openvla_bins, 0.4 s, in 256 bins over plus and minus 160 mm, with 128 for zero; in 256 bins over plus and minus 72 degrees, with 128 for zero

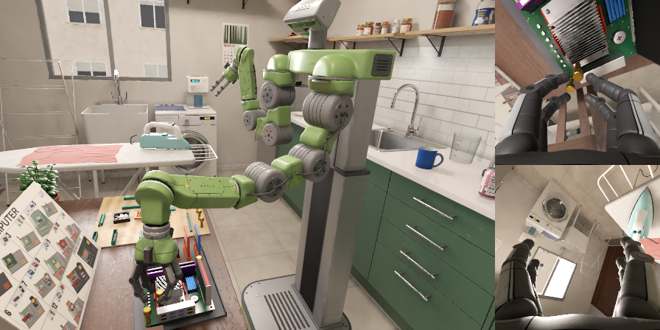R -131 -430 1600, -47 34 81, -56 59 -58, 126, tips 18 -74 147, 18 74 147, -18 74 147, -18 -74 147. L -218 306 706, -6 98 18, 99 8 -13, 23, tips 19 20 147, 18 -19 147, -18 -19 146, -18 19 146. Base. Camera 1381, 4 -94 -34

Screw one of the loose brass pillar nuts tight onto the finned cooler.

128 128 128 128 128 128 255 128 128 128 128 128 128 128 128 128 128 128 128 139 127 131 132 47 99 47 128 128 128 128 128 128 128 128 128 128 128 128 128 128 128
